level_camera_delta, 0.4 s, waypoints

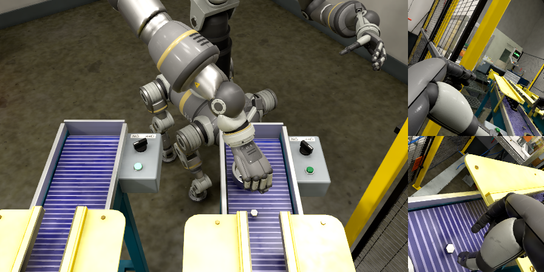R 110 663 462, 2 100 1, 56 0 -83, 18, tips 13 18 105, 13 60 106, 5 36 63, -8 34 56, -18 32 50. L 421 607 841, -75 19 -63, -58 28 77, 81, tips 13 10 103, 18 -89 104, 3 -89 105, -11 -90 102, -24 -88 86. Camera 770, 0 74 67, 100 0 0

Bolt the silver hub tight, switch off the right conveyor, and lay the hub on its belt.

R500512494499498502501t500500500i500500500m500501500r500499500l500500500 L500500500500500500500
